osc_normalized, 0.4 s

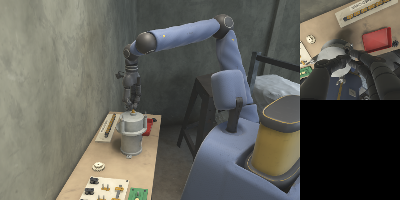R 527 119 221, 0 0 -100, 31 -95 0, 0, tips 0 -8 175, 15 9 178, -15 5 177. Base. Camera -308 811 695, 66 -65 -38, -69 -72 4

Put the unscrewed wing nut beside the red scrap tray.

[0.013, -0.011, 0.061, -0.012, 0.002, 0.214, 1.00, 0.000, 0.007, 0.000, 0.000, 0.000, 0.000, 0.000, -0.001, -0.006, 0.000, 0.000, 0.000]
